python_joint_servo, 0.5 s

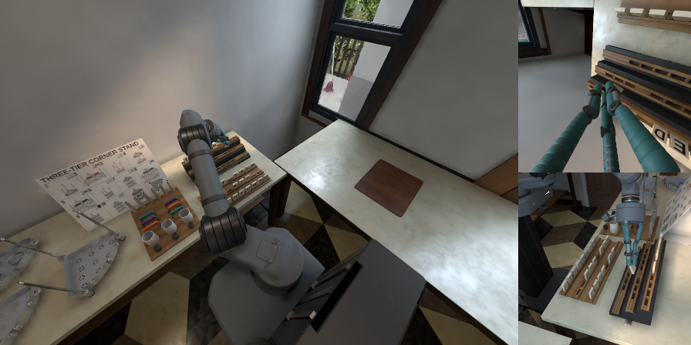R joints -26 44 62 52 -58 60 -64, 721 -257 176, 16 -60 -79, -76 44 -48, 10. Torso joints 774. Base. Camera -1 118 825, 49 -42 -76, -65 -76 0
arm.servo_j([-0.462, 0.770, 1.090, 0.907, -1.011, 1.045, -1.113])
arm.gripper.move(0.010)
torso.move(0.774)
base.move(0.000, 0.000, 0.000)

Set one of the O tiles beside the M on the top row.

arm.servo_j([-0.222, 0.440, 1.241, 0.620, -0.979, 1.154, -1.146])
arm.gripper.move(0.008)
